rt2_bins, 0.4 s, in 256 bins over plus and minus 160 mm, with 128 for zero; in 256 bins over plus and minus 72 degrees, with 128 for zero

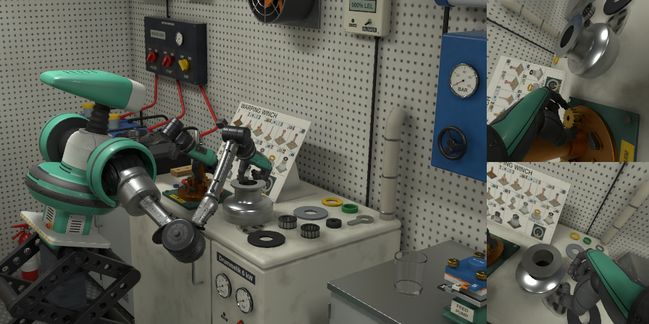R 450 -331 960, 1 34 -94, 100 -1 0, 9, tips 18 30 106, 18 64 108, 7 43 74, -10 40 66, -21 39 59. L 470 -58 885, 23 25 -94, -76 65 -1, 21, tips 15 -23 124, 16 -73 126, 6 -45 63, -10 -43 56, -22 -42 51. Base. Camera -666 -1875 1595, 55 78 -29, 82 -58 0

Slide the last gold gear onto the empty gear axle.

0 128 128 128 128 128 128 230 128 128 128 128 128 128 128 128 128 128 128 128 128 128 128 128 128 121 128 128 128 239 128 128 128 128 128 128 128 128 128 128 128 128 128 128 128 128 128 128
